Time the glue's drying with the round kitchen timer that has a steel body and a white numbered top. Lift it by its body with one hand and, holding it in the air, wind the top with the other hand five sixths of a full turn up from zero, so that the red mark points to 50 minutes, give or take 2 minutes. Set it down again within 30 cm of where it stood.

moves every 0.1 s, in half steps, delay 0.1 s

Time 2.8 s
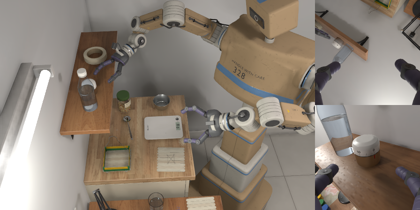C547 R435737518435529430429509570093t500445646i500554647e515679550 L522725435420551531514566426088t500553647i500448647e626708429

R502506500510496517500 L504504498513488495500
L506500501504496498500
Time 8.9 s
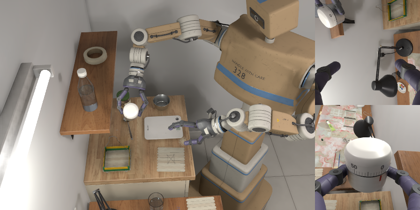C547 R472742463490565425403478494055t500464646i500535646e530685530 L517738435419557515558581505088t500553647i500448647e621721431

R558540424507448527500 L499520506535464490500
R563540433505448529500 L503520506535464490500
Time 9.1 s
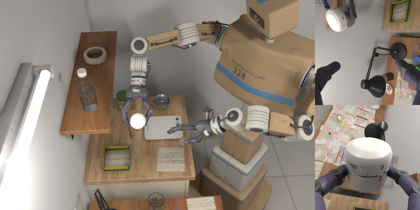C547 R478747454498567426408469475055t500464646i500535646e528690527 L516741435419558512559577524088t500553647i500448647e621724432

R566542438503446529500 L505520507535464490500
R567540446501446528500 L505520507535464490500
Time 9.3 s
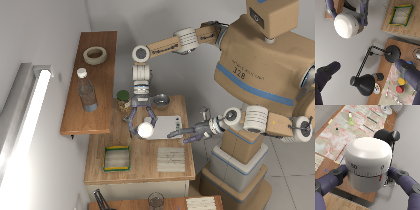C547 R485752447506568427419460456055t500463646i500535646e527696525 L516743435420559509557571542088t500553647i500448647e620726432

R562536455499450526500 L503518504535464492500
R558530467497458524500 L505516505533466492500
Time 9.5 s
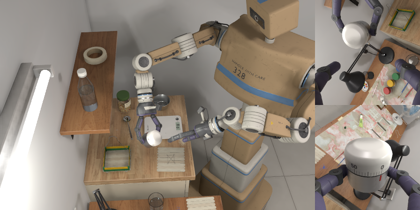C547 R492757441513570429434453442055t500463646i500535646e525702524 L516746435421561506552562559088t500553647i500448647e619728433

R549522478496466520500 L505512507527470493500
R540514487496474514500 L505508507521476496500
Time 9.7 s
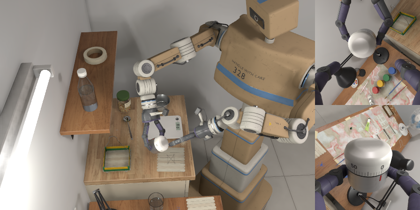C547 R497759438517570430446447434055t500463646i500535646e525705523 L517748435422563504546554571088t500553647i500448647e618729434

R529508497497484508500 L505504505512484497500
R516502504
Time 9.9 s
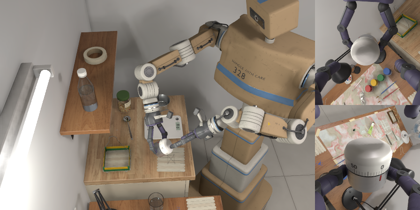C547 R499761437519570431452445432055t500463646i500535646e524707523 L517748436422563502542549576088t500553647i500448647e618730435

R509500505
L504498502500500500500
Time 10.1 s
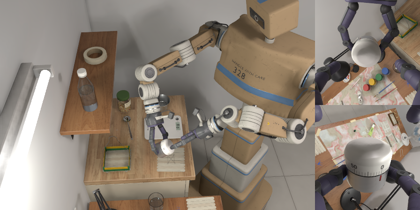C547 R499761437519570431453445431055t500463646i500535646e524707523 L517748436423563502542549577088t500553647i500448647e617730435

hold
hold
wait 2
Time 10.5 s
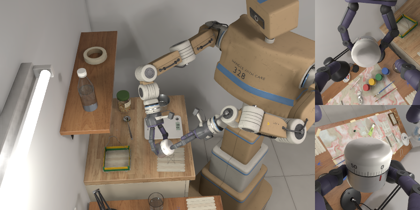C547 R499761437519569431452445432055t500463646i500535646e524707523 L517748436423563502542549577088t500553647i500448647e617730435

L503496504
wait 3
L494502501t500495500i500504500
L486508500502502502500
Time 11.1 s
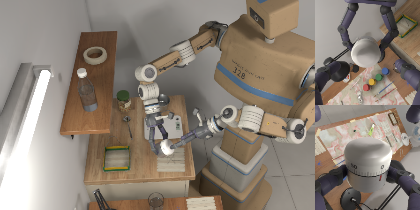C547 R499761437519569431452445432055t500463646i500535646e524707523 L517748436423563502542549577088t500553647i500448647e617730435

L478514499502504502500
L476518501502504502500i500504500
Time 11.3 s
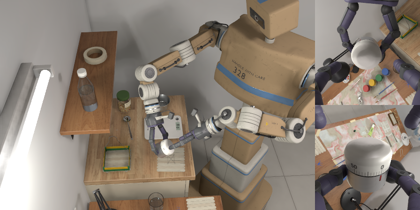C547 R499761437519569431452445432055t500463646i500535646e524707523 L514750436422563503542548577081t500549647i500451647e616730436

L476518501502502502500
L479516504t500503500i500500499
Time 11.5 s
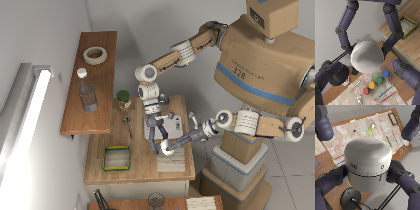C547 R499761437519569431452445432055t500463646i500535646e524707523 L511752435422562505543548576079t500548647i500453647e615730438

L487510505t500496500i500509500
L493506505t500498500i500501500
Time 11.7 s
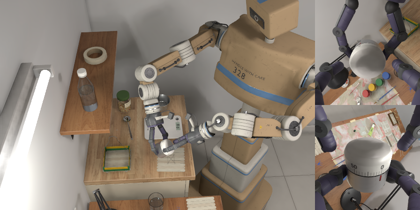C547 R499761437519569431452445432055t500463646i500535646e524707523 L508754435422562505543548577079t500549647i500453647e613730439

Lt500493499i500511499
Lt500500499i500497500
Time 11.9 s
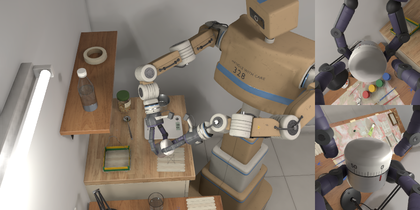C547 R499761437519569431452445432055t500463646i500535646e524707523 L507755436422562505543548577072t500546647i500457647e613730439

Lt500501500
hold
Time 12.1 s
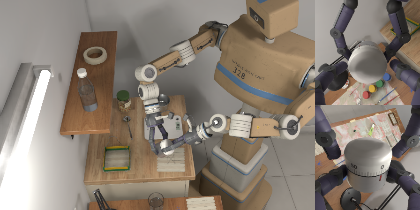C547 R499761437519569431452445432055t500463646i500535646e524707523 L507755436422562505543548576069t500544646i500459647e613730439

L504498502t500497500i500503500
Lt500495500
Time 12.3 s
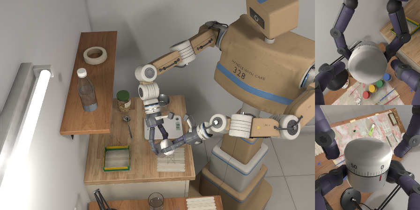C547 R499761437519569431452445432055t500463646i500535646e524707523 L507755435422562505543548577074t500546646i500455647e613730439

hold
Lt500495500i500505500
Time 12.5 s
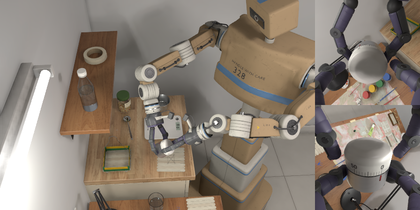C547 R499761437519569431452445432055t500463646i500535646e524707523 L507755435422562505543548577067t500542646i500459647e613730439

Lt500495500i500505500
Lt500495500i500505500
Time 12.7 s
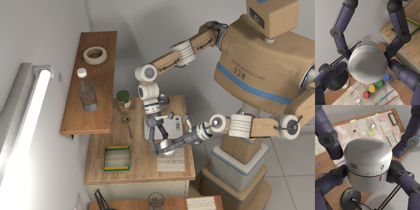C547 R499761437519569431452445432055t500463646i500535646e524707523 L507755435422562505543548577062t500540646i500461647e613730439

Lt500500499i500505500
Lt500498500i500503500
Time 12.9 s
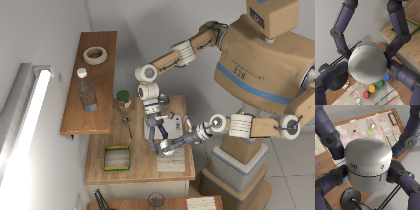C547 R499761437519569431452445432055t500463646i500535646e524707523 L507755435422562505543548577057t500538646i500464647e613730439

Lt500489498i500516497
Lt500479496i500528492
Lt500475494i500535489
Li500534489
Lt500474493i500535488
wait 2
L506496503492506501500
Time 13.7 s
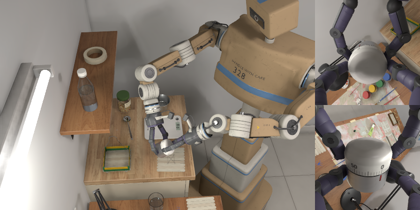C547 R499761437519569431452445431055t500464646i500535646e524707523 L507755435422562505543548576055t500536646i500465646e613730439

L506496503482514502500
L506496503466528502500
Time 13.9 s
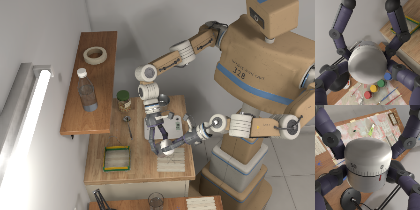C547 R499761437519569431452445432055t500463646i500535646e524707523 L507755436422562505546553571055t500536646i500465646e613729439

L506496503451540504500
L506496503437550504500
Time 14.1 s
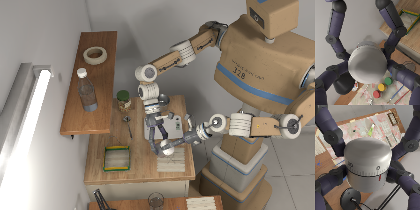C547 R499761437519569430452445432055t500463646i500534646e524707523 L507755435422562505554565553055t500536646i500465646e614728438

L506496503427556505500
L506496503421562504500
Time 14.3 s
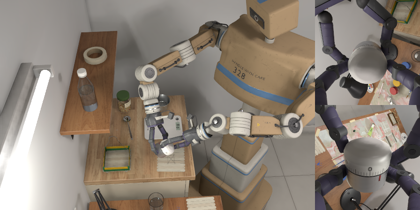C547 R499761436519569430452445432055t500463646i500534646e524707523 L507755435422562505561576523055t500536646i500465646e614726437

L506496503419566504500
L506496503417566506500
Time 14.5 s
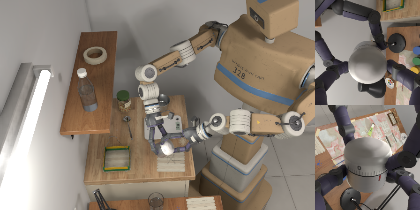C547 R499761436519569430452445432055t500463646i500534646e524707523 L507755436422562505561578485055t500536646i500465646e615724437

L506496503415566506500
L506496503417566506500
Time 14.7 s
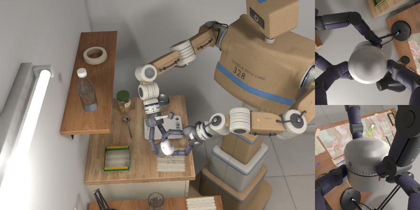C547 R499761436519569430452445432055t500463646i500534646e524707523 L507755436421562505554572457055t500536646i500465646e616723436

L506496503417566504500
L506496503417566504500
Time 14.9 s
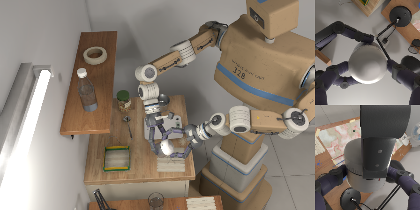C547 R499761436519569430452445432055t500463646i500534646e524707523 L507755436422562505538554425055t500536646i500465646e616721435

L506496503417566506500
L506496503417566506500
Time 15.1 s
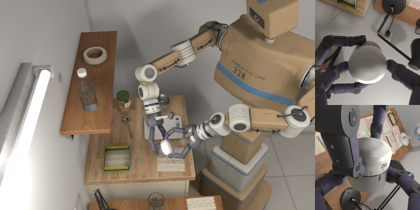C547 R499761436519569430452445432055t500463646i500534646e524707523 L507755436422562505511521403055t500536646i500465646e617717435

L506496503417566506500
L506496503417564506500
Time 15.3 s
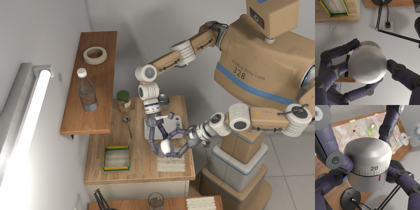C547 R499761436519569430452445432055t500463646i500534646e524707523 L507755436422562505486490401055t500536646i500465646e618714435

L506496503419564506500e499470506
L506496503417566504500
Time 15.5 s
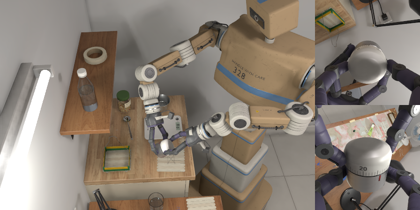C547 R499761436519569430452445432055t500463646i500534646e524707523 L507755436421562505465462415055t500536646i500465646e619711435

L506496503417566504500
L504496502417566506500
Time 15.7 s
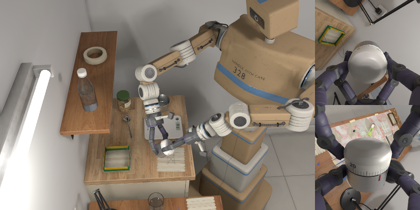C547 R499761436519569430452445432055t500463646i500534646e524707523 L507755436422562505448439441055t500536646i500465646e619707436

L504496502415566506500
L506496503417566506500
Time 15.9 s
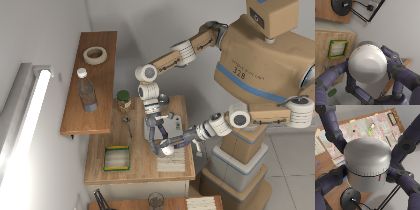C547 R499761436519569430452445432055t500463646i500534646e524707523 L507755436422562505439425476055t500536646i500465646e619704436

L506496503417566506500
L506496503419566506500
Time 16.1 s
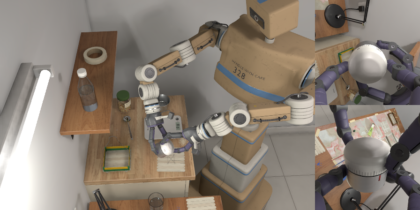C547 R499761436519569430452445432055t500463646i500534646e524707523 L507755436422562505439422516055t500536646i500465646e619702438

L506496503419564506500
L504496502423560505500
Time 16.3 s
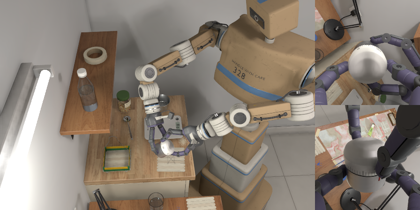C547 R499761436519569430452445432055t500463646i500534646e524707523 L507755436422562505449431551055t500536646i500465646e619699439

L504496502429556505500e491498509
L504496502439548505500e496508502
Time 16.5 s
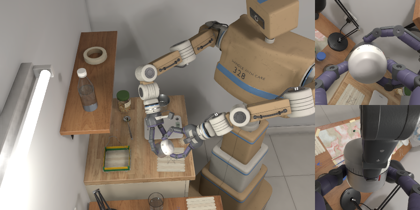C547 R499761436519569430452445432055t500463646i500534646e524707523 L507755436422562505460444572055t500536646i500465646e618698440

L506496501449540504500
L506496501464530502500e496508502
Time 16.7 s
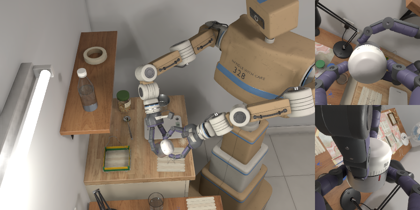C547 R499761437519569430452445432055t500463646i500534646e524707523 L507755436422562505477464590055t500536646i500465646e618697440

L506496503478518501500
hold
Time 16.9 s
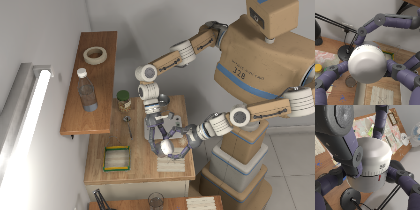C547 R499761437519569430452445432055t500463646i500534646e524707523 L507755436422562505484472595055t500536646i500465646e618698440

hold
hold
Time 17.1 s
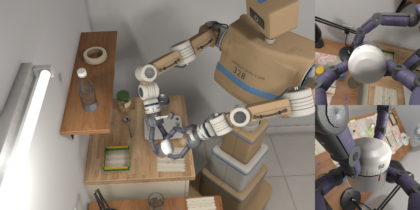C547 R499761437519569430452445432055t500463646i500534646e524707523 L507755436422562505484473595055t500536646i500465646e618698440

Lt500487498i500519496
L506494503t500501500i500501500
L508494501t500502500i500498500
L508494501t500504500i500496500
